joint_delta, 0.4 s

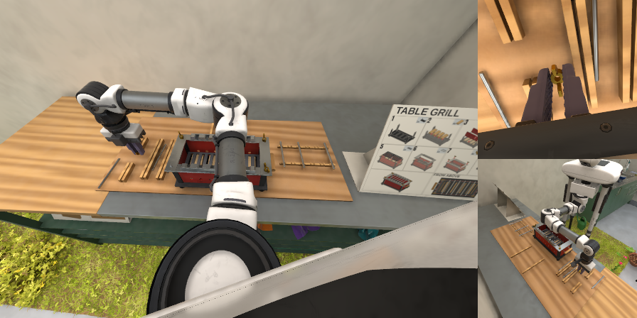R joints 21 95 -86 94 -84 93 -88, 723 239 70, 0 0 -100, -32 -95 0, 13. Torso joints 612. Base. Head -16 53. Camera 241 -20 535, 58 -17 -80, -28 -96 0

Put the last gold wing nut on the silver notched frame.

R622539589662578552556487 B500500500 E501500
